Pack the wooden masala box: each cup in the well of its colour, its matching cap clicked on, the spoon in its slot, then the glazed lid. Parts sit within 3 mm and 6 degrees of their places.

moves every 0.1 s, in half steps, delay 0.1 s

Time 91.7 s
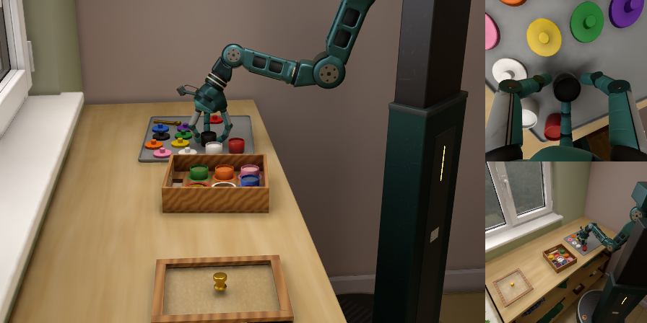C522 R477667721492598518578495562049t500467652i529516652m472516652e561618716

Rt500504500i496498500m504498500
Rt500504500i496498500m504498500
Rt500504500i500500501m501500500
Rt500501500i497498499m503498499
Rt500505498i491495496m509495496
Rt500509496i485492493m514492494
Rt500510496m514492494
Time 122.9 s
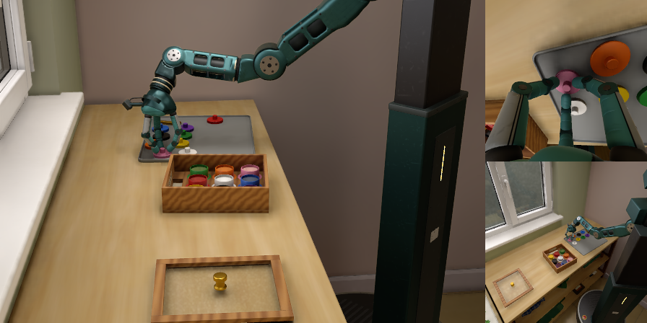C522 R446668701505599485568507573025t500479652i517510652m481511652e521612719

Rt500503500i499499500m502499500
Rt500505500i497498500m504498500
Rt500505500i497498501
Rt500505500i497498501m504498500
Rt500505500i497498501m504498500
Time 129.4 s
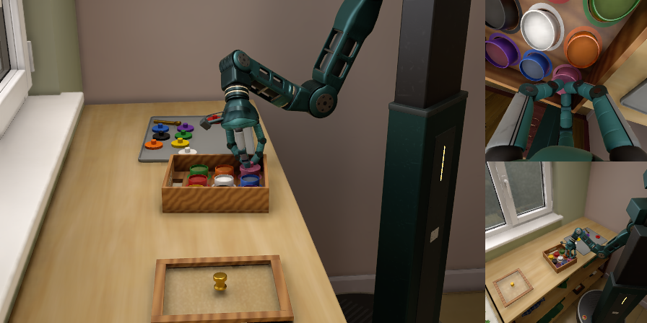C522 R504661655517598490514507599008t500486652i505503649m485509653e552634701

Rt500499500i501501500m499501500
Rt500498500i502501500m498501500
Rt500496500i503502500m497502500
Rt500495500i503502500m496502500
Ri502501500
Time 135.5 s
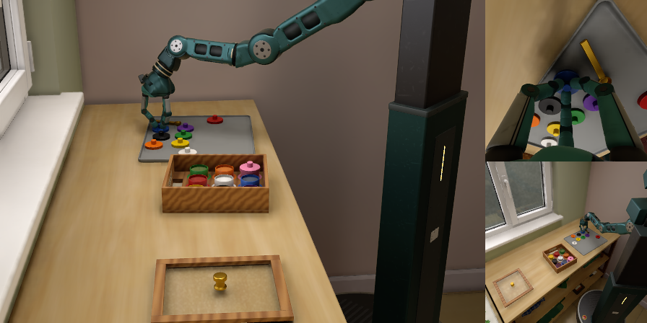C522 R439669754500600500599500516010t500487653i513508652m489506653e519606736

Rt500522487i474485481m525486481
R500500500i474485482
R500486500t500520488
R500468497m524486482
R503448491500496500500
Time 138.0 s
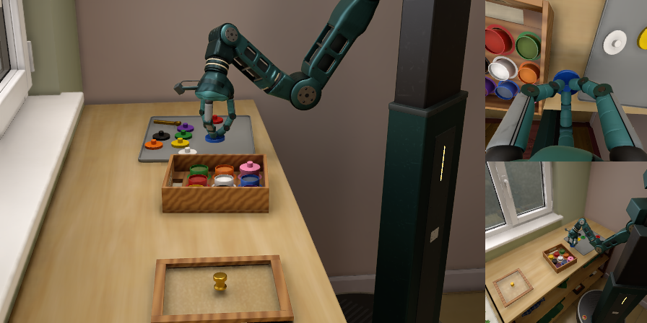C522 R486649672500600501528499596008t500489652i512507652m490506652e543630702

R554502409499464498500i475484482m523485482
R552504410499464498500i475484482m523485482
R551508409498464501500i475484482m523484482
R547514414498466501500i475484482m523484482
R543520426499470498500i475484482m523484482
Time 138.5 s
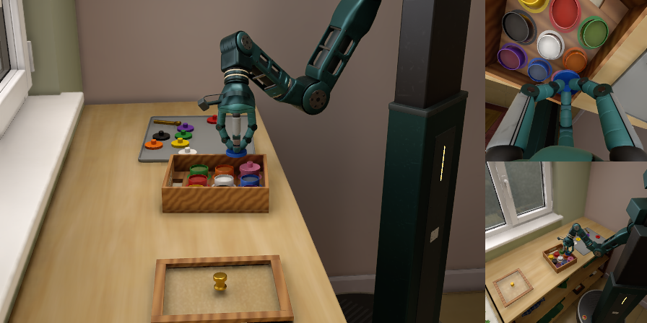C522 R500650648499600500494500600008t500489652i512507652m490506652e547629691

R529524451499480498500i475484482m523484482
R515526473499490498500i475484482m523484482
R506518491500496500500i475484482m523484482
R502508499498498501500i475484482m523484482
Ri475484482m523484482
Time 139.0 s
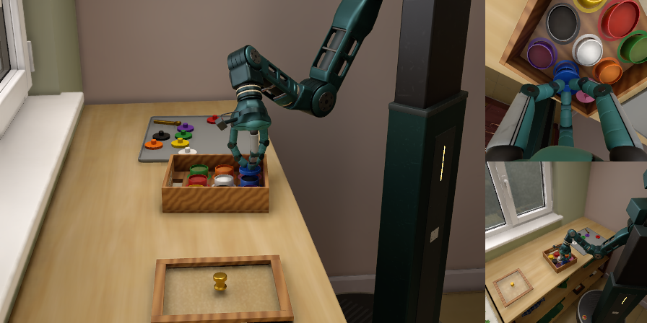C522 R506655638500600501481499598008t500489652i512507652m490506652e550630689

Ri475484482m523484482
R498500501i475484482m522484482
R499512498i475484482m522484482
R499524498500500497500i475484482m522484482
R500528500i475484482m522484482
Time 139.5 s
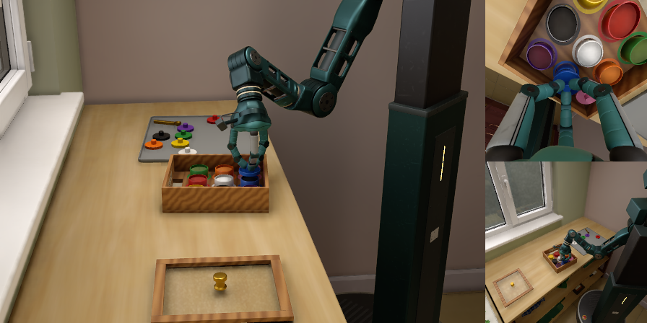C522 R506657638500600500481500598008t500489652i512507652m490506652e550630689

R500526500i475484482m522484482
R500526500i475484482m522484482
R500528500i475484482m522484482
R500528500
R500526500
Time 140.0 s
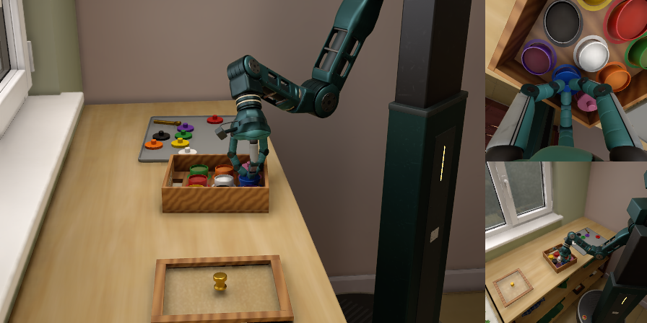C522 R506661638500600499481501598008t500489652i512507652m490506651e551631690

R500518500
R500508500
R500492500
R500478500
R500468500
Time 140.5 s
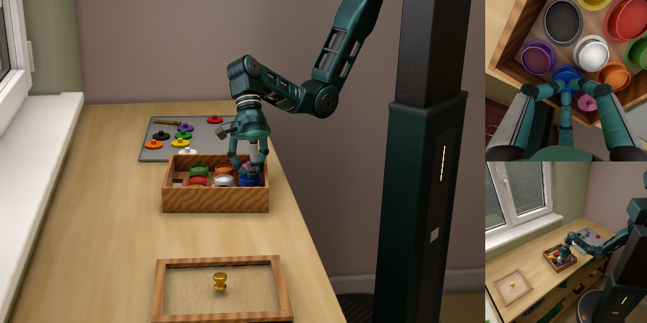C522 R506660638501600500481500598008t500489652i512507652m490506651e550631690

R501472502
R501484502
R500494500
hold
hold
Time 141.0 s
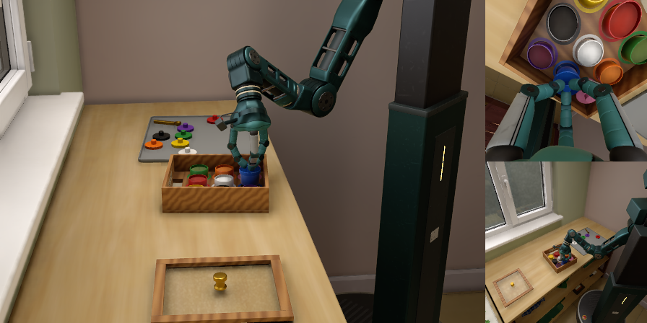C522 R506655638501600500481500598008t500489652i512507652m490506651e549630689

hold
R501510502
R500522500
R500526500
R500524500t500515491i480488487m519489487
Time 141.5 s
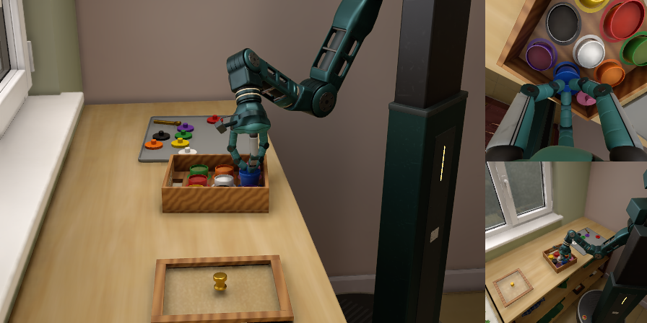C522 R506658638501600500481500598008t500489652i512507652m490506651e550630689

R500514500t500505497i493496496m507496496
Rt500499500i501500500m499500500
Rt500499500
Rt500499500i501501500m499501500
Rt500498500i502501500m498501500
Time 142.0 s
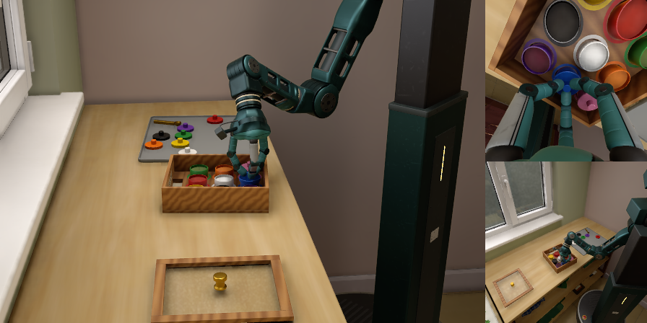C522 R506661638501600500481500598012t500487652i514508652m488507652e551631690

Rt500496500i504502500m497502500
hold
hold
hold
hold
R500498500
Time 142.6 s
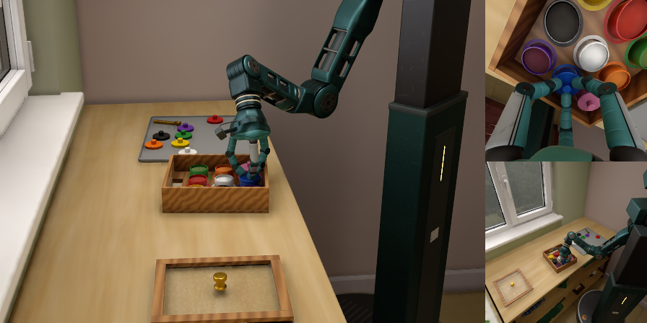C522 R506661638501600500481500598020t500483652i517510652m485509652e551631690

hold
R500496500t500499500i499500500
R500494500m499500500
Rt500498500
R500496500m499501500
R500486503
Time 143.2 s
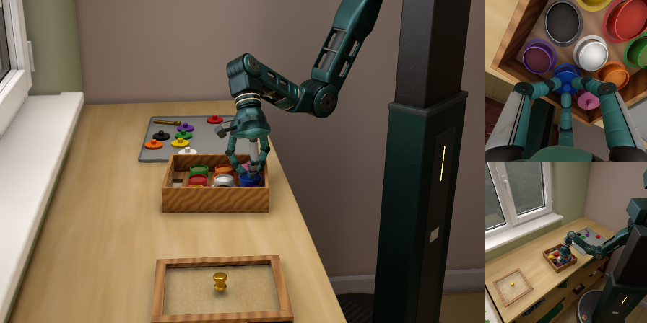C522 R506660638501600500481500598021t500481652i517510652m484509652e550630690

R495470511500502500500t500498500i502501500m497502500
R483462531500506500500
R467460554500512500500
R457470574500514500500
R450482586500516500500
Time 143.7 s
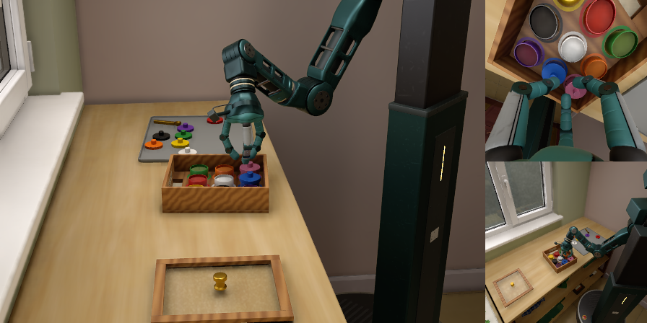C522 R500651648501600500488500599026t500479652i518511652m481511652e546629693

R448492590502518499500
R446498591502518499500
R449500591501516502500
R453500594501516502500
R454500595500518500500
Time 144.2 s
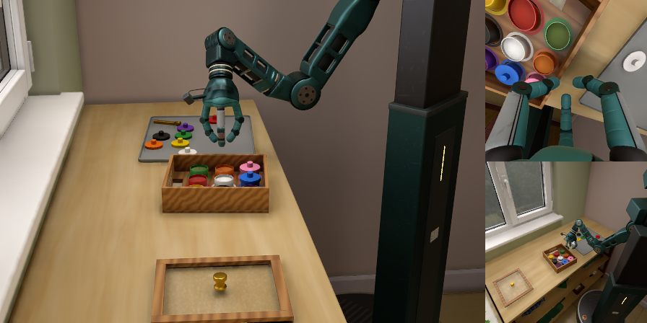C522 R486650672501600500504500600026t500479652i518511652m481511652e540628703

R454500595500518500500
R455500597501518502500
R457500596503518500500
R463500597503518500500
R464500598501518502500
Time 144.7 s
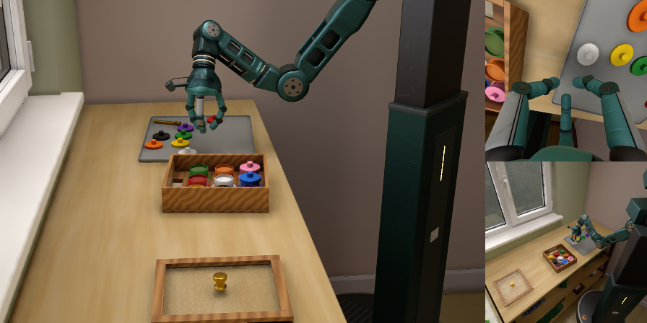C522 R474650698501600500521500598026t500479652i518511652m481511652e534625715

R467500599500518500500
R468500601500518500500
R470498601501518502500
R470500601501520502500
R473500602501520502500
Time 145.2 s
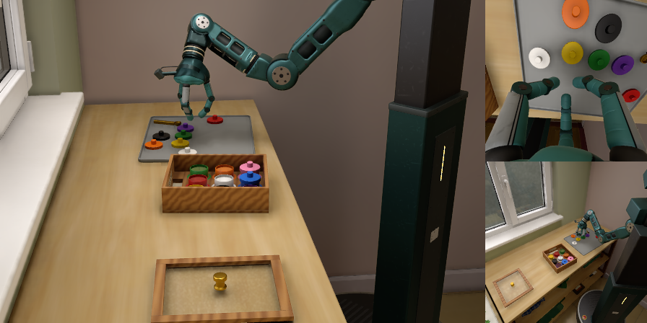C522 R465650725500600499537500593026t500479652i518511652m481511652e530620728

R476502602501518502500
R478510601501518502500
R480520597502518499500
R484538582502514499500
R486550561501510502500
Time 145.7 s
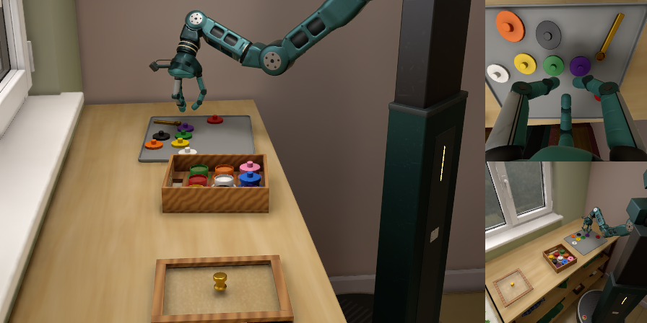C522 R459655750501600500551500586026t500479652i518511652m481511652e527613740

R492550535501506502500
R498540514
R501522502
R500508497
hold
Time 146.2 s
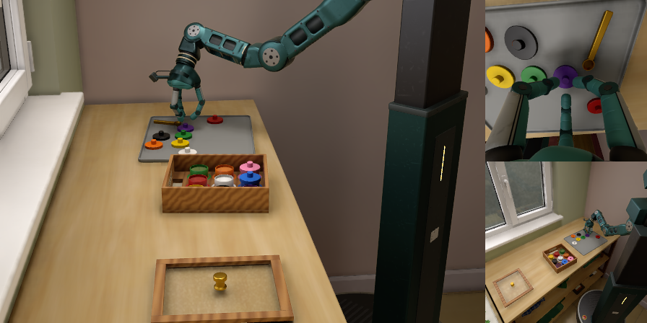C522 R458663755500600500554500584026t500479652i518511652m481511652e527613742

hold
R500512500
R500522500
R500528497
R500526497
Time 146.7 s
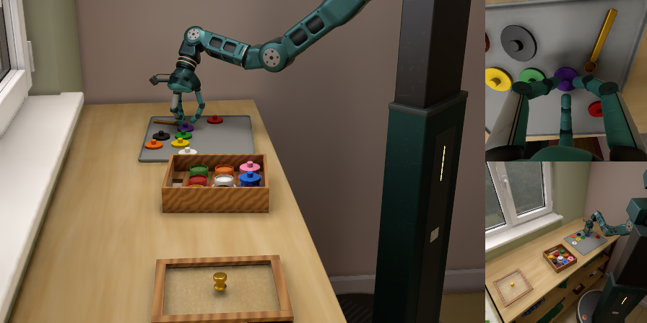C522 R458667755500600500554500584026t500479652i518511652m481511652e527613742

R499518498
hold
hold
Rt500502501i499499501m501499501
Rt500504501i497498501m503498501
Rt500505500i496498500m504498500
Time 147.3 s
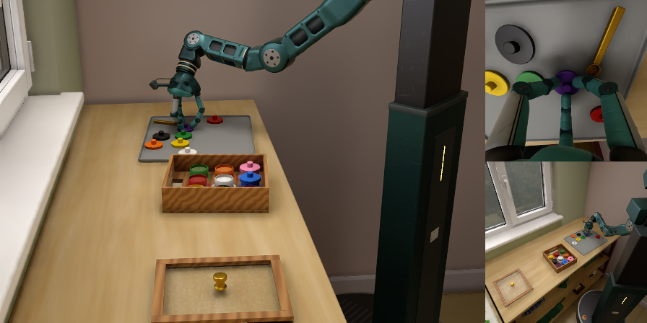C522 R458669754500600500554500584024t500481653i518510653m482511653e527613741

Rt500506500i495497500m505497500
Rt500506500i495497500m505497500
Rt500505500i496497500m505497500
Ri499500500m505497500
Rt500502499i498499499m502499499
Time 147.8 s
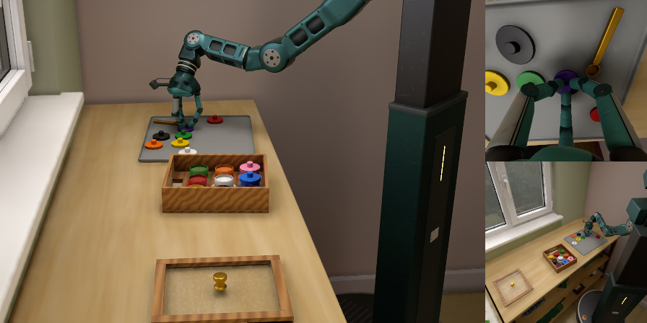C522 R458669754500600500554500584012t500487653i514508653m487507653e527613741

Rt500510495i488493493m511494493
Rt500517490i478487486m520489486
R501500502t500522487i472484480m526485481
R503484500
R502466499
R500444490
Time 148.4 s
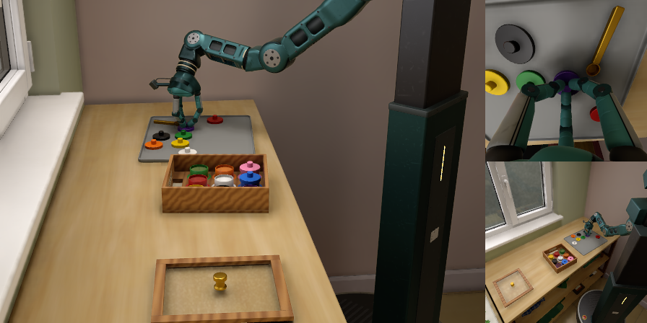C522 R459667754500600500554500584008t500489652i512507652m489506652e527613741

R503432476500496500500
R508432455500492500500
R513442438500488500500
R515458416500484500500
R519474401499482498500
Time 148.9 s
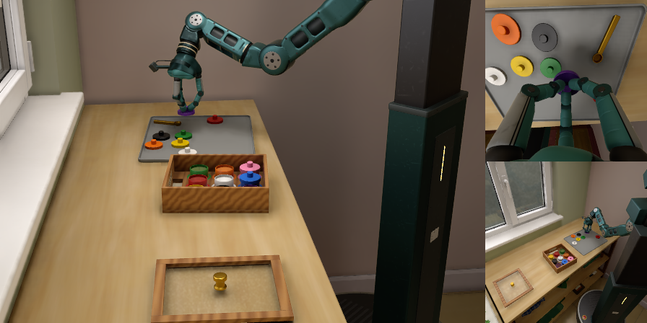C522 R460651744499600500548500588008t500489652i512507652m489506652e527616735

R521488393499480498500
R523496389499478498500
R525500390500478500500
R527500391500480500500
R528500393499480498500
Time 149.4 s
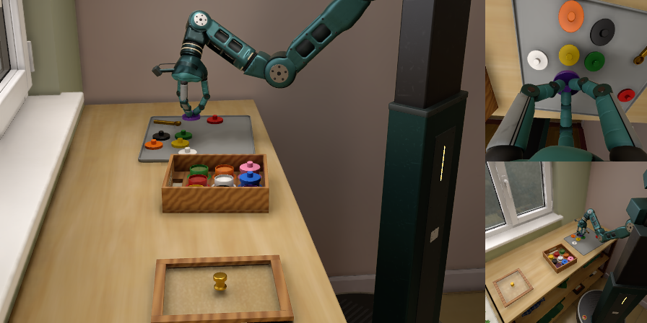C522 R467649715499600501530500595008t500489652i512507652m489506652e531622721

R529500395499480498500
R531502393500480500500
R533500394498480501500
R536500394497478500500
R539500395499478498500
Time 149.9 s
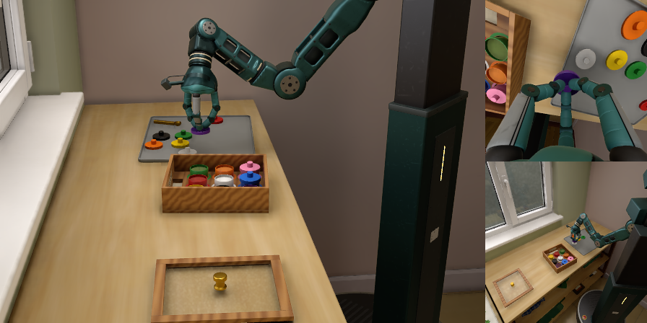C522 R475649687500600500512500599008t500489652i512507652m489506652e534625708

R540500397500480500500
R543500397500480500500
R546500398499480498500
R546500398499480498500m526487482
R547500399498480501500m526487482
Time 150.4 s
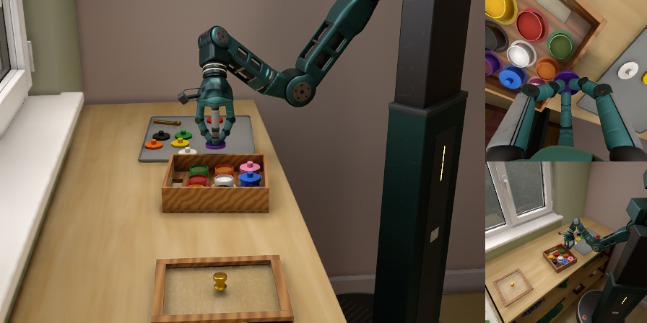C522 R487649659500600501493499600008t500489652i512507652m489506652e538625695

R548500401498480501500m526487482
R551502401499480498500m526487482
R551504401499480498500m526487482
R550512407498480501500m526487482
R543520419498482501500m526487482
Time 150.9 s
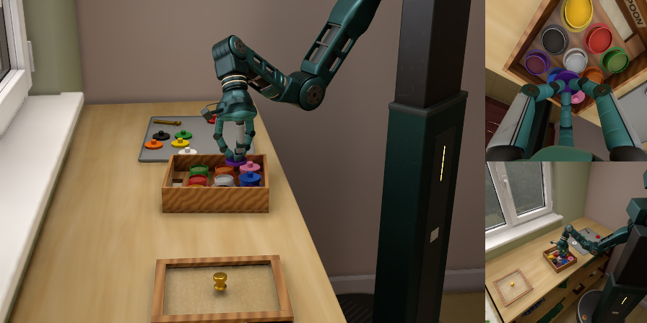C522 R500649633500600501474499597008t500489652i512507652m489506652e543623682

R530528445499488498500m526487482
R515528473m526487482
R506518491498498501500m526487482
R502506499i473484480m526487482
Rm526487482
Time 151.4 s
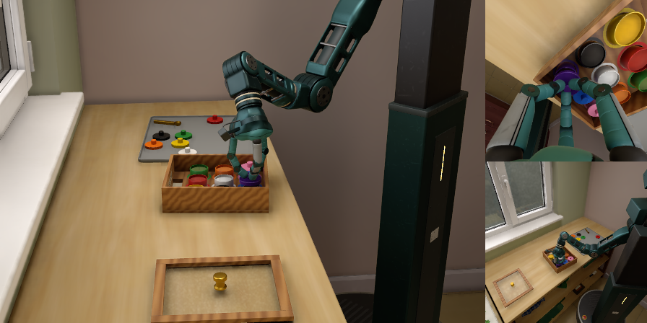C522 R506655622500600500467500594008t500489652i512507652m489506652e546624679

Rm526487482
R500502500m526487482
R499514498m526487482
R500526497m526488482
R502528499m526488482
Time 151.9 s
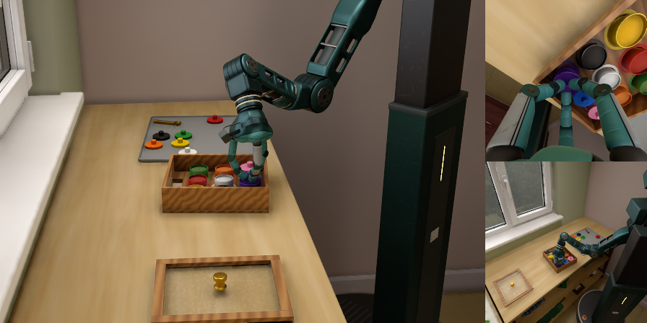C522 R506658622500600500467500594008t500489652i512507652m489506652e546624680

R502526499m526488482
R500526500m526488482
R501528502t501519489m526488482
R501530502t500520488i474485481
hold
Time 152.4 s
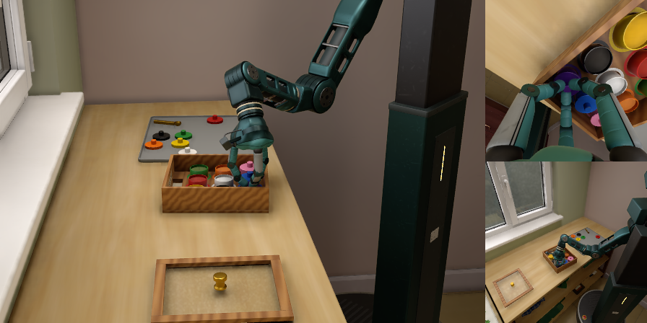C522 R506661622498600499467501594008t500490652i512507652m489506652e547625680

R500520500
R500510500
R500494500
R501478502
R500468500
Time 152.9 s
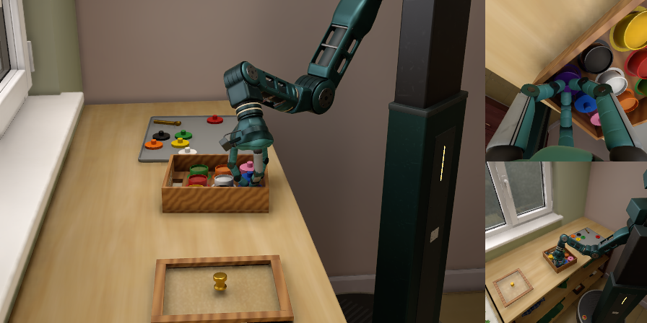C522 R506659622500600500467500594008t500490652i512507652m489506652e547625680

R501472502
R501484502
hold
hold
hold
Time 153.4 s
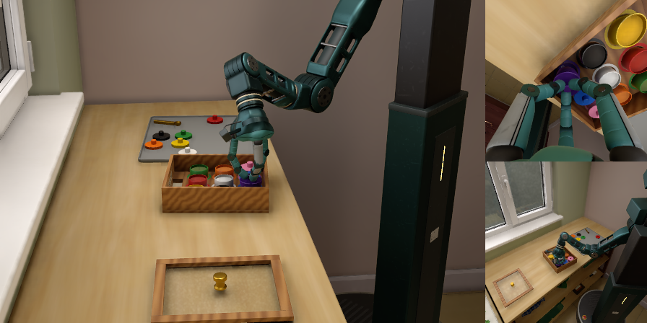C522 R506656622500600500467500594008t500490652i512507652m489506652e546624679

hold
R500508500
R500520500
R500526500
R499524498t500515491i479488487m519489487
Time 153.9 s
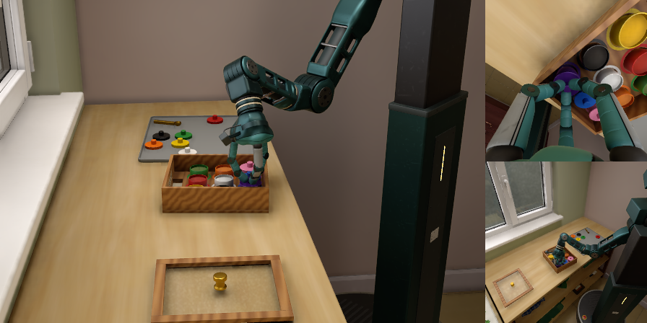C522 R506659622500600500467500594008t500490652i512507652m489506652e546624680

R500514500t500505497i493496496m507496496
R500504500t500499500i501500500m499500500
Rt500499500
Rt500499500i501501500m499501500
Rt500498500i502501500m499501500
Rt500495500i504502500m496502500
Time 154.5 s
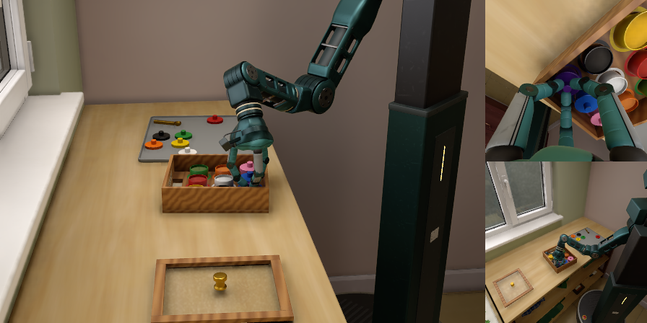C522 R506661622500600500467500594014t500487652i514508652m487508652e547625680

Rt500493500i504503500m496503500
Rt500495500m496503500
Rm498501500
hold
Ri499499500
R500498500t500503499i496498498m504498498
R500496500t500506497i491495496m508495496
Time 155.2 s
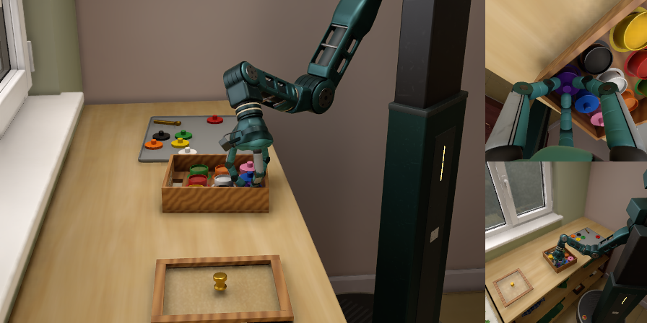C522 R506661622500600500467500594023t500481652i517510652m483510652e547625680

R500494500t500509496i489493494m512493494
Ri492495496m508495496
R500496500t500495503i506503503m494503503
R500484500t500493503i507504504m493504504
R496468505500502500500t500491503i509505504m491505504
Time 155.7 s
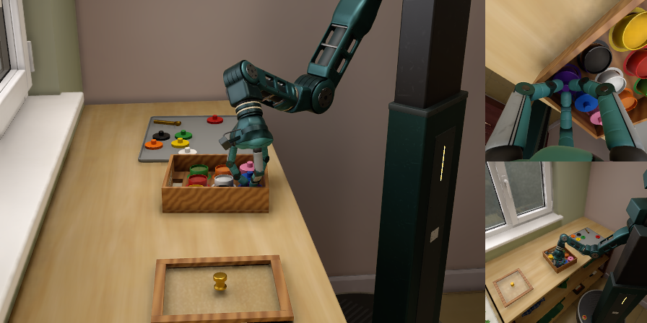C522 R506660622500600500467500594016t500483651i514508651m486508651e546624680

R482460527500510500500t500496501i504502501m496502501
R465462554500518500500t500499500
R451472573500526500500i499500499m501500499
R443484583500530500500
R440494588500530500500
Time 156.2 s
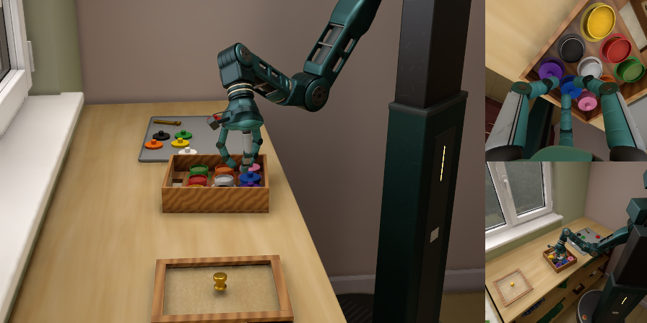C522 R498651633499600500481500598027t500478653i519511653m481511652e542624686

R440498588500530500500
R440498588502532499500
R440500588502532499500
R440500588501532502500
R440500588501530502500
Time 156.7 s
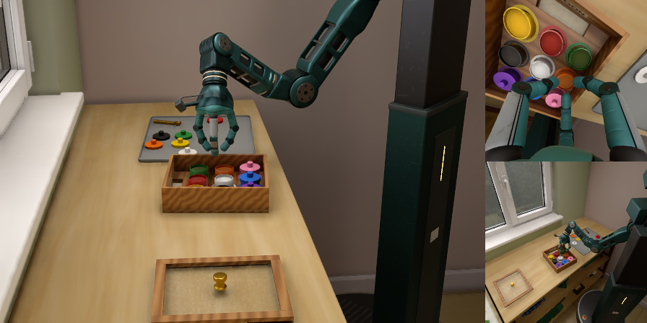C522 R481650657500600500510500599027t500478653i519511652m481511652e536624697

R440498588500530500500
R439500587500530500500
R440500586501532502500
R441500587501532502500
R441500587500530500500
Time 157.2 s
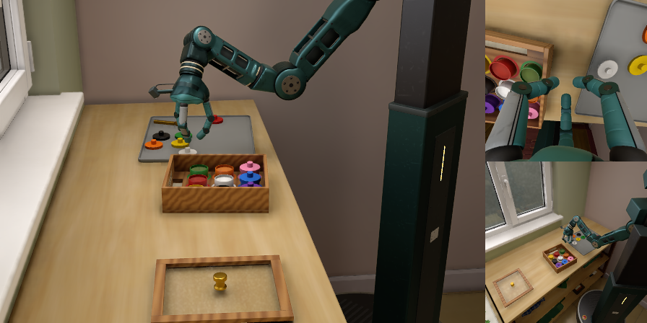C522 R465650680500600500538500592027t500478653i519511652m481511652e530621707

R440500588500530500500
R440502588501532502500
R440506588501532502500
R440512586501530502500
R442520584501530502500
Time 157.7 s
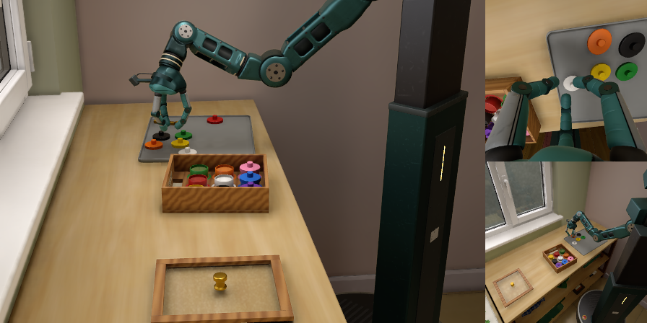C522 R449651703500600500563500578027t500478653i519511652m481511652e521613717

R451534573500526500500
R461546559500520500500
R476548536501512502500
R489540512
R498524501
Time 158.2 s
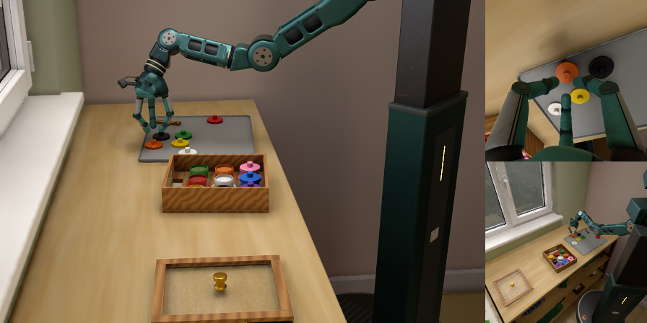C522 R438661719501600500576500565027t500478653i519511652m481511652e517607723

R500506497501500502500
hold
R500500500
R500502500
R500512500
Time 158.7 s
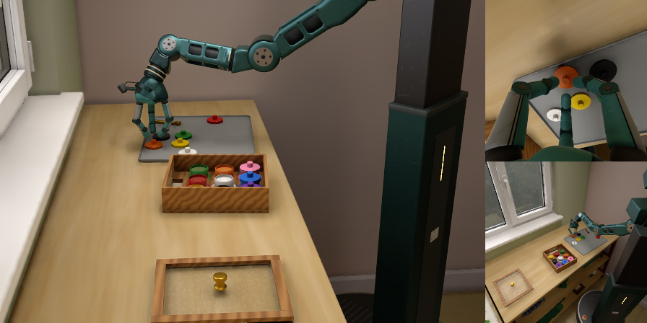C522 R438663719500600500576500565027t500478653i519511652m481511652e517608722

R500522500
R500528500
R499526498
R499516498
hold
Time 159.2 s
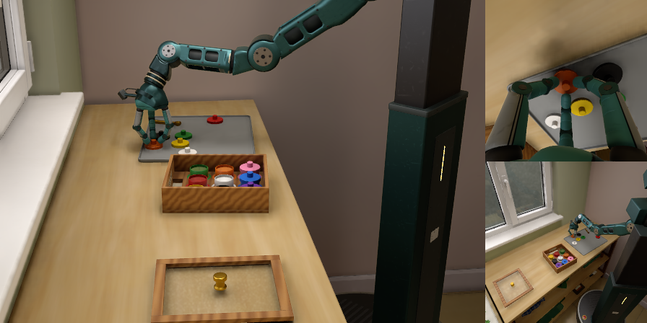C522 R438669718500600500576500565027t500478653i519511652m481511652e517607722

hold
Rt500503500i498499500m502499500
Rt500505500i496498500m504498500
Rt500505500
Rt500505500i496498500m504498500
Rt500505500i496498500m504498500
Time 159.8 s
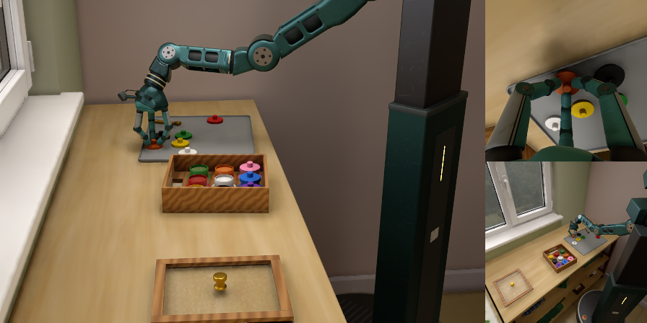C522 R438669718500600500576500565019t500483652i516509652m484509652e517607722

Rt500505500i496498500m504498500
Rt500505500i496497500m504498500
Rt500503498i496497498m504498498
Rt500511494i485492491m514492491
Rt500518488i477487483m523487483
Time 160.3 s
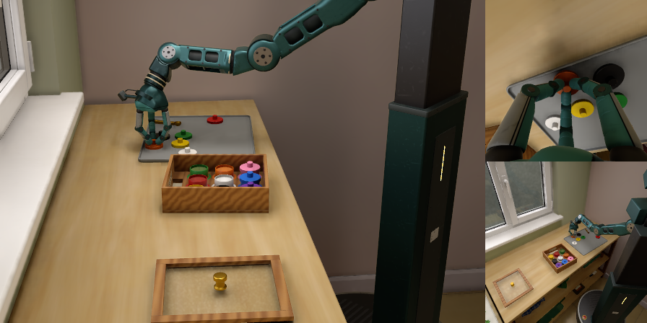C522 R438669718500600500576500565011t500488653i513507653m487507653e517607722

R500498500t500520487i475485481m525485481
R500482500t500519488m525486482
R502464499i476486482
R508446490500498500500t500518489
R518436477500494500500
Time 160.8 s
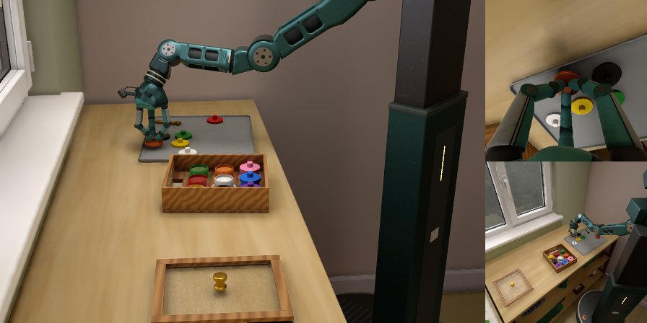C522 R438664718500600500576500565008t500489651i511507652m488507652e518608722

R533436460500488500500
R548444442499484498500
R558458426500480497500
R567472417500476497500
R569486413499474498500
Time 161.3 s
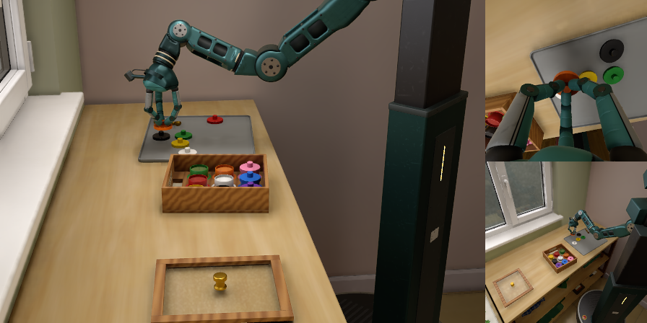C522 R449650704499600500566500575008t500489651i511507652m488507652e524616715

R570494412499474498500
R570498412500474500500
R570500412500474500500
R570500412499476498500
R569500410499476498500
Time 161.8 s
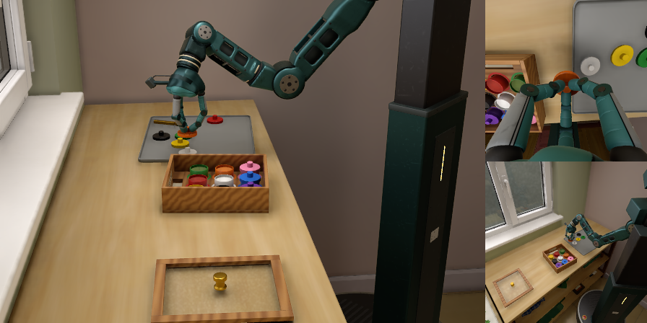C522 R468648681499600500547500588008t500489651i511507652m488507652e534625705

R569502410499474498500
R571504414500474497500
R566510420499476498500
R557518428499480498500
R535528456500488500500
